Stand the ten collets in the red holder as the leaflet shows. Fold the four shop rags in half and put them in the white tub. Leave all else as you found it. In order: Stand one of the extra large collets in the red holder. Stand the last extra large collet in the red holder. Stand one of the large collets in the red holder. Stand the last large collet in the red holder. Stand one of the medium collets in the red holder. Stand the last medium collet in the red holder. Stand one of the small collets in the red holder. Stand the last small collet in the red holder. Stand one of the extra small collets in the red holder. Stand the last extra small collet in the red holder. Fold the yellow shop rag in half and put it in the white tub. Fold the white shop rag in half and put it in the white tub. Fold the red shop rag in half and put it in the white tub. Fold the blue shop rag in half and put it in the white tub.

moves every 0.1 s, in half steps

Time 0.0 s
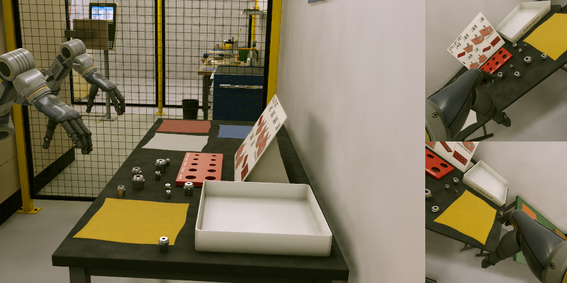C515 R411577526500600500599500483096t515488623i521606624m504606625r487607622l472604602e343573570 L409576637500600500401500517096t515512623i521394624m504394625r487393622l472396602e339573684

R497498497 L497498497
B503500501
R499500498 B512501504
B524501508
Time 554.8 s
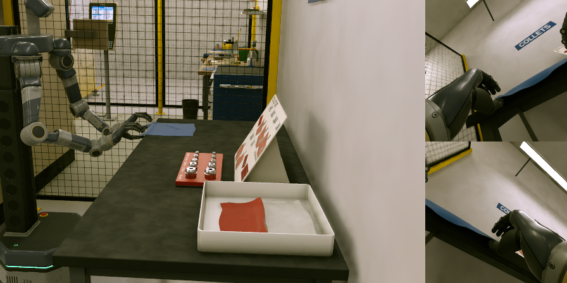C515 R420632771598518504518402501017t515530625i521563626m504562625r488563621l473565609e310623721 L422632824598517487483598502016t515469624i521438625m504437625r488437622l472435609e313626882

hold
Rt500501499
Rt500507499i500496500m500496500r500497500l500495500 Lt500496500i500503500m500503500r500504500l500504500
Ri500495500m500495500r500496500 Lt500495500m500504500r500505500l500505500
Rt500505500i500495500m500495500r500496500l500495500 L500498500i500504500r500505500l500505500
R496498501t500504500i500494500m500495500r500496500l500494500 L502498501t500496500i500504500m500504500r500505500l500505500
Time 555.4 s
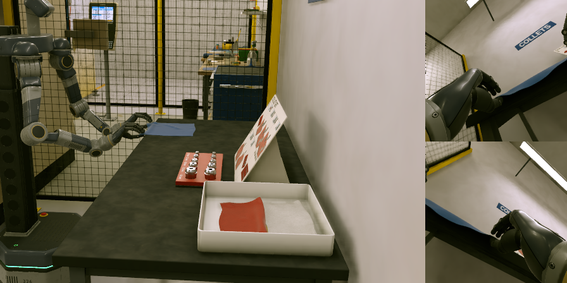C515 R420632771598518504518402501006t515537624i521558626m504558625r488559621l473560609e310623721 L422632824598517487483598502009t515465624i521441625m504441625r488442622l472440609e313626882

Rt500503500i500494500m500495500r500496500l500495500 L504498501t500496500i500504500m500504500r500505500l500505500
R498496499t500504500i500494500m500495500r500496500l500494500 L504498501t500496500i500504500m500504500r500505500l500505500
Rt500504500i500494499m500495500r500496500l500494500 L502498501t500496500i500504500m500504500r500505500l501506500
Rt500506500i500493498m500494499r500496500l500494500 L500496500t500496500i500504500m500504500r500505500l501506500
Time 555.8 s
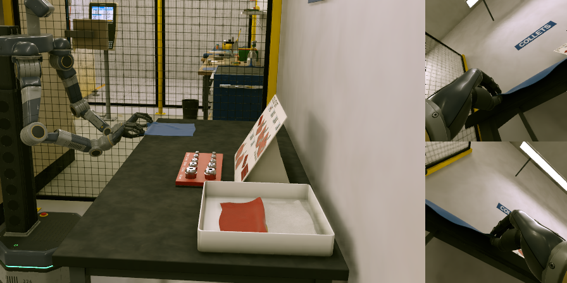C515 R420631771598518504518402501000t515538625i521552626m504553626r488554621l472553610e309622721 L423632824598517487483598502000t515461624i521445625m504445625r487447622l472446609e314625882

Rt500508499m500493499r500496500 L500496500t500495500i500505500m500504500r500505500l500505500
R498498501t500508497m500497498r500494500 Lt500494499i500506499m500504500r500504500
Rt501514495i499492497m501497498 Lt500493499i500507498m500504500
Rt502519493i498489496m501496497 Lt500495499i500503499m500505500
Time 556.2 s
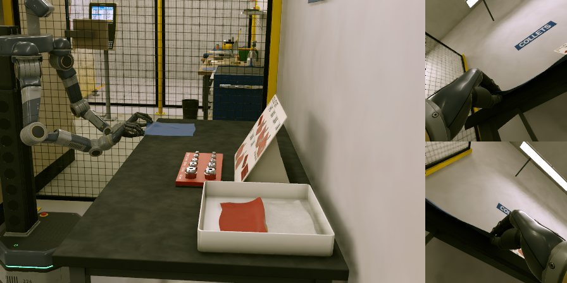C515 R420631771598518504518402501000t515539625i522551626m504550625r488548622l473549610e309622721 L423631824598517487483598502000t515460626i521446626m504450625r487453622l472451609e314625882

Rt502519493 Lt500492497i500506498m500500499
Lt501486495i499510497m500502498
Lt501481493i499513496m501503498
hold
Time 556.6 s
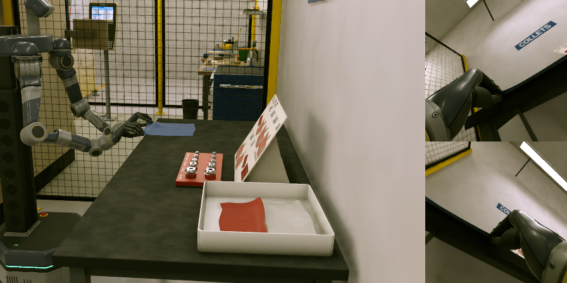C515 R420631771598518504518402501000t514540625i521550626m504550625r488547621l473549610e309622721 L423631824598517487483598502000t515459625i522447627m504450625r487453622l472451609e314625882

hold
R498486499501500502500 L498484501501500504500
R500468500500500508500 L500468500502500509500
R505450497501502513500 L502452501503500513500
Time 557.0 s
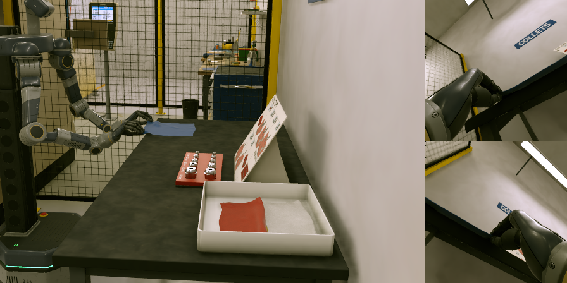C515 R420628771598521504521402501000t514540625i521550626m504550625r488547621l473549610e308622720 L423628824597521487479598503000t516458625i522447627m505450625r487453622l472451609e312625882

R509440498500500516500e474504503 L506440500502500515500
R513436499499500518500 L513434499502500517500
R515436498499500518500 L515434500503500519500e477516456
R515438498500500516500 L515438500503500518500
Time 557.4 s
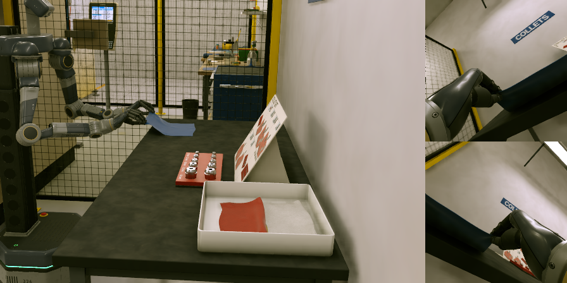C515 R423616771594534503534406501000t514540625i521551626m504550625r488547621l473549610e303624723 L426615824593534488466594504000t516458625i522447627m505450625r487453622l472451609e306628878

R515440498500500516500 L515440500502498515500
R515444498500500515500 L515446500500498515500
R511448499501500513500 L513450499501500513500
R511452499501502513500e548484470 L513450499503500513500
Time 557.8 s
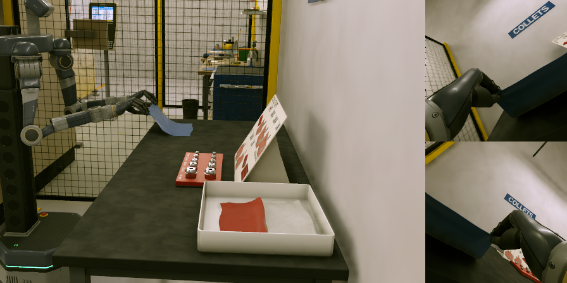C515 R427604770590544504544410501000t514540625i521551626m504550625r488547621l473549610e304627730 L429604824589544488456590505000t516458625i522447627m505450625r487453622l472451609e310628873

R512446495500502515500e564470447 L513446497502500515500
R512438495499500518500e578454434 L510440494503500518500
R508436494499500518500e582442436 L506436493503500519500
R502436492499500518500 L502436492503500519500
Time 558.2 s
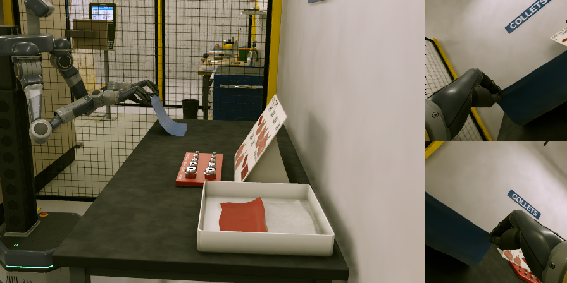C515 R429591769583555503555417501000t514540625i521551626m504550625r488547621l473549610e320617717 L432592823582556490445583507000t516458625i523447627m505450625r487453622l472451609e328620884

R498436491499500518500 L500434492503500519500
R496434491499500518500 L496434491501500519500
R494434490501500519500 L494434490502500517500
R495436488500500521500e559422468 L495436488503498518500
